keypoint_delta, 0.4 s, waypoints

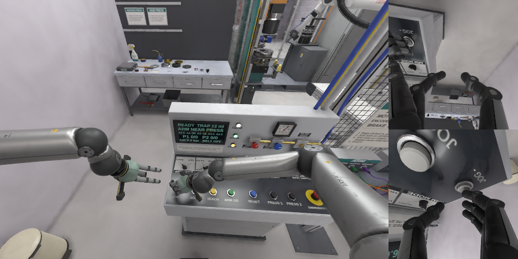R -75 673 348, -45 79 42, -68 0 -73, 35, tips 0 -27 145, 23 26 146, 0 25 147, -23 26 147. L -252 557 313, 0 94 34, -100 0 0, 30, tips 0 25 145, 23 -101 131, 0 -23 147, -23 -99 132. Base. Head 0 42. Camera 1638, 0 67 74, 100 0 0

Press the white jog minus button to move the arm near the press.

R500495500504500504498500498t500499500i500505501m500501500r500500500 L500500500t500500500i500498498m500500499r500496496 B500500500 E500500
